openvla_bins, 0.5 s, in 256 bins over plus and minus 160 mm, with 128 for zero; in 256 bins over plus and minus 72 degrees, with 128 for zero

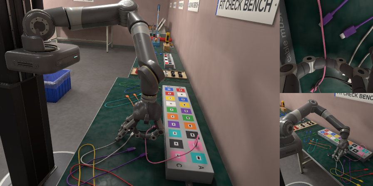R 21 188 867, -7 92 39, -99 -11 9, 0, tips 0 -13 158, 30 108 169, 0 5 160, -30 108 169. Base. Camera 1280, 6 -92 -39

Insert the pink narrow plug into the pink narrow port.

126 132 58 128 128 128 0 128 128 128 128 122 132 128 128 128 128 120 132 128 128 128
